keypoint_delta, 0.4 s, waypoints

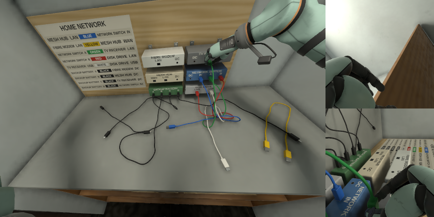R 172 188 433, 0 76 65, -100 -4 4, 3, tips 12 29 104, 13 52 106, 6 37 56. L -58 -204 319, 51 -12 85, -68 54 49, 15, tips 13 -20 104, 13 -59 105, 5 -36 62. Base. Head 17 27. Camera 416, -6 70 71, 100 9 0

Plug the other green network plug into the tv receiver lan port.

R500500503496500500505501499t502507498i501492497m500500500 L500500500t501501500i500500500m500500500 B500500500
